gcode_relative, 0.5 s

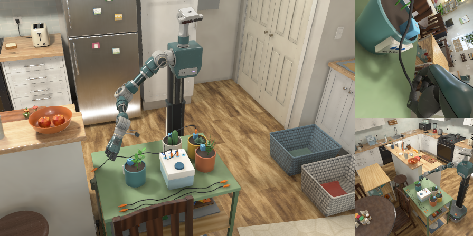R 483 -593 80, -14 -36 -92, 93 -36 0, 0, tips 19 38 106, 21 52 108, 6 44 72, -10 40 64, -21 39 58. Base. Camera 2091 -749 1374, -80 28 -54, 32 95 2

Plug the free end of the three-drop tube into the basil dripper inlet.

G91 G1 X-36.7 Y58.5 Z-38.3 A-6.4 B2.5 C-8.9 S0.3
M100 (middle) 0.0 0.2 -4.8
M100 (ring) 0.1 0.0 -3.8
M100 (little) -0.3 0.8 -3.0
